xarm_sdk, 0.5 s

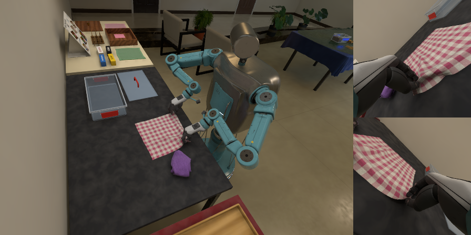R 411 -120 27, 20 0 -98, 98 -1 20, 2, tips 16 39 123, 22 58 126, 4 54 124. L 429 123 28, 20 0 -98, -98 -1 -20, 3, tips 15 -38 124, 22 -55 126, 3 -57 125. Base. Camera 837 677 850, -36 -62 -69, -91 39 12
right.set_servo_cartesian([411.1, -120.5, 26.5, 168.7, 0.2, 89.6])
right.set_gripper_position(21)
right.move_thumb(16.2, 38.6, 123.0)
right.move_index(22.1, 57.7, 126.1)
right.move_middle(4.1, 54.2, 124.3)
left.set_servo_cartesian([429.2, 122.9, 28.1, -168.4, -0.1, -89.7])
left.set_gripper_position(29)
left.move_thumb(14.7, -37.5, 123.6)
left.move_index(22.0, -54.8, 126.4)
left.move_middle(3.0, -56.8, 125.1)
base.move(0.0, 0.0, 0.0)

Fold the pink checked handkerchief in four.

right.set_servo_cartesian([411.1, -120.3, 38.8, 168.7, 0.1, 89.6])
right.set_gripper_position(276)
right.move_thumb(15.2, 23.2, 124.1)
right.move_index(21.0, 69.4, 125.4)
right.move_middle(4.1, 69.7, 125.2)
left.set_servo_cartesian([429.1, 122.9, 39.6, -168.4, -0.1, -89.9])
left.set_gripper_position(272)
left.move_thumb(15.3, -23.1, 124.3)
left.move_index(21.1, -69.6, 125.3)
left.move_middle(4.1, -69.3, 125.0)
base.move(0.0, 0.2, 0.0)
